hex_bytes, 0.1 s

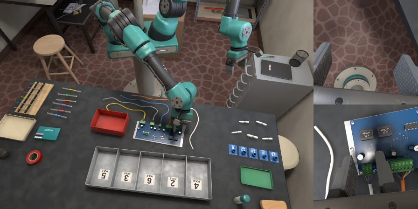R 103 811 373, -10 86 -49, -98 0 19, 29. L 409 713 669, 16 92 -37, -80 -11 -60, 94. Camera 851, 0 85 53, 100 1 0

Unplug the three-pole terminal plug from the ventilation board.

800800800800800800FAD800800800800800800000
